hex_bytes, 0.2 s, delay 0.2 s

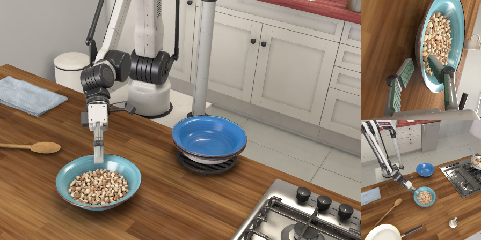R -177 792 1050, 11 63 -76, 9 -77 -63, 30. Base. Camera 834, 3 52 85, 100 -6 0

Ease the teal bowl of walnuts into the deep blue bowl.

800800800800800800C29800800800
